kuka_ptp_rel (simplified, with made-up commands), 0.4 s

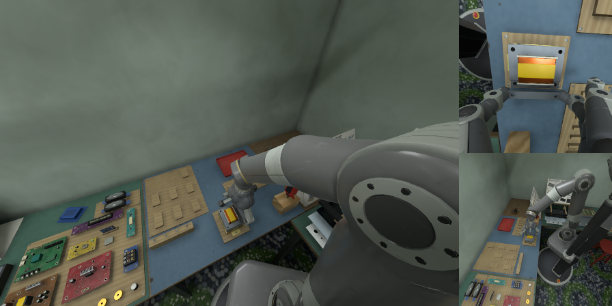R joints -19 3 14 137 -13 44 -15, 357 191 77, 2 2 -100, 80 60 3, 89, tips 0 -59 176, 30 102 174, 0 53 178, -30 95 176. Torso joints 665. Base. Camera 21 173 734, 72 14 -68, 20 -98 0

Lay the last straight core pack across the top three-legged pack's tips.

PTP_REL {A1 -1.15, A2 0.93, A3 0.79, A4 0.19, A5 -0.22, A6 -1.26, A7 2.74}
GRIP(74.4)
